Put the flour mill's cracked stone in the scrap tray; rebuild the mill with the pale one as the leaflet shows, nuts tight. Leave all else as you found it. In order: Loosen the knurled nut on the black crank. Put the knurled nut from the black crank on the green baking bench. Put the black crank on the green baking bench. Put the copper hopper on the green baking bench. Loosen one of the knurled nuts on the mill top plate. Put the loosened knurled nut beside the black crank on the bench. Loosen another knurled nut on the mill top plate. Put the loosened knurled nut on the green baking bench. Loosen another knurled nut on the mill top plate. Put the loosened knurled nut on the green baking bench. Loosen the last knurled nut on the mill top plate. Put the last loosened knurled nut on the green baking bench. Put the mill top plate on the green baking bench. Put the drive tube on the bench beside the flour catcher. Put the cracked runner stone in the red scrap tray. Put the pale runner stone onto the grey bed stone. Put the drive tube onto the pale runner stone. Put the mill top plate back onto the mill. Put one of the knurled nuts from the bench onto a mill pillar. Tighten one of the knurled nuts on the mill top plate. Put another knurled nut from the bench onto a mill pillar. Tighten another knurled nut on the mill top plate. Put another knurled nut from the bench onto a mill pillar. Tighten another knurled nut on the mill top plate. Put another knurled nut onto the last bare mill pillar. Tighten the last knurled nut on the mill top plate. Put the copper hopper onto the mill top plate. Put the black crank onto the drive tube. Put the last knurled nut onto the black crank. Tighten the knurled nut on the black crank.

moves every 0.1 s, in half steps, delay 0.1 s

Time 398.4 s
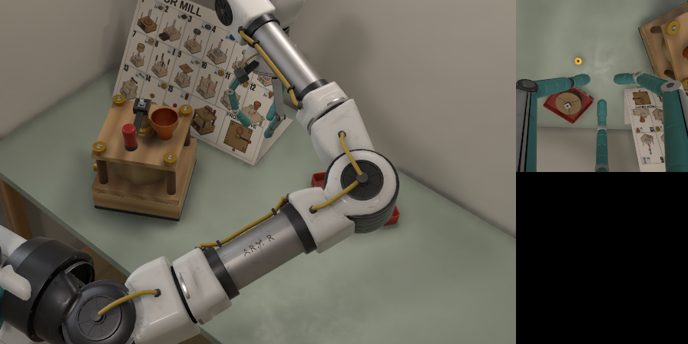C548 R523743498500600500455500589040t500473699i523513700m477513700e550693412

R579616464500436500500e536572445
R554634475501436498500e528568456
R529644484500436497500
R510650493500436497500
R501648498501440498500
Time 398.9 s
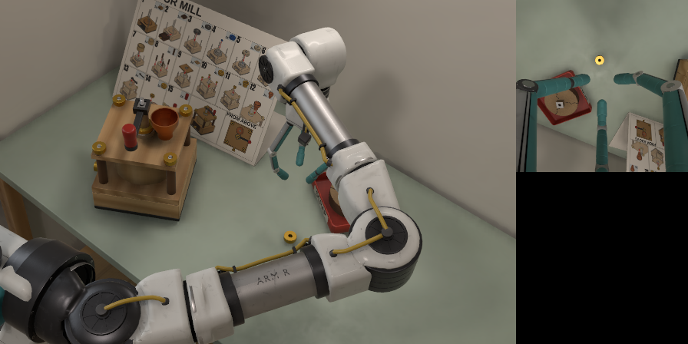C548 R540769490499600500419500558040t500473699i523513700m477513700e558708401

R497638498501444498500
R497622498500450500500
R497604498500456500500
R496584499502464501500
R496566499503472500500
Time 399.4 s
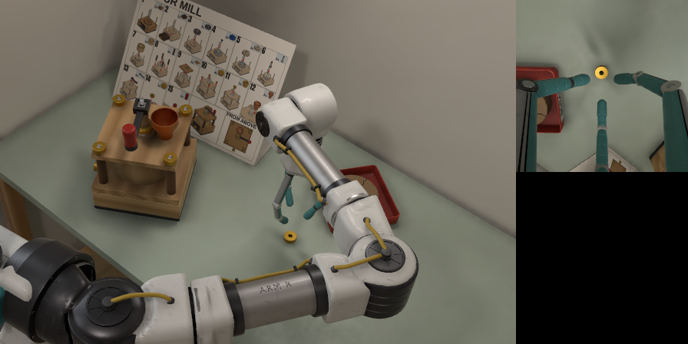C548 R540798490500600499402500521040t500473699i523513700m477513700e559722400

R497544498501482498500
hold
hold
hold
hold
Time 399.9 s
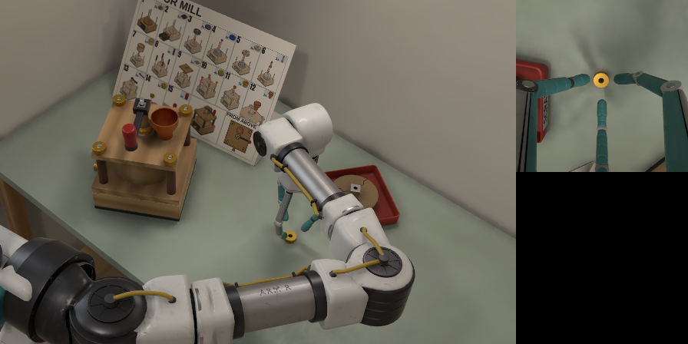C548 R540808490500600500400500507040t500473699i523513700m477513700e559726400

hold
hold
R499496502
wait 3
R500518497
R501538498
R501550498
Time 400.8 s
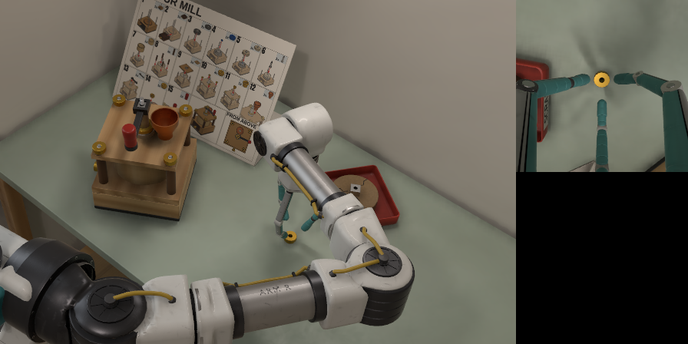C548 R540808490500600500400500508040t500473699i523513700m477513700e559726400

R500542500t500502500i497499500m503499500
R498526499t500508500i495497500m504497500
Rt500510500m504497500
Rt500505500i496497500m504497500
Rt500503500i496497500m505498500
